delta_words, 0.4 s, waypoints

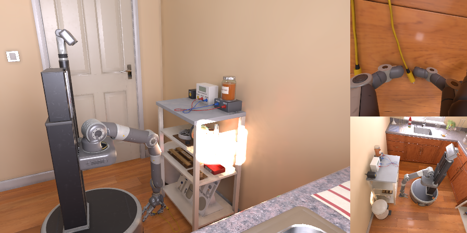R -160 1286 1558, -4 100 -2, -85 -5 -53, 18, tips 0 -22 158, 30 125 157, 0 20 160, -30 124 157. Base. Camera 1292, 0 30 95, 100 1 0

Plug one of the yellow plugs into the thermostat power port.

R down 8 cw 1 close 1t500500500i500500500m500500500r500500500 B500500500
